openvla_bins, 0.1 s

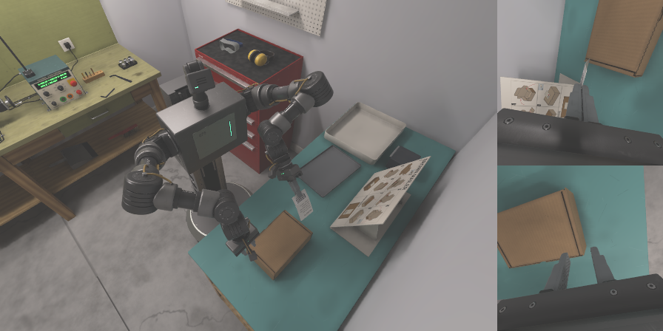R 0 308 941, 21 59 78, -72 63 -29, 35. L 202 115 1032, 45 88 15, -45 7 89, 0. Base. Camera 1098, -3 -62 -79

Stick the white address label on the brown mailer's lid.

130 134 125 129 128 127 81 117 140 120 130 127 123 1 128 128 128
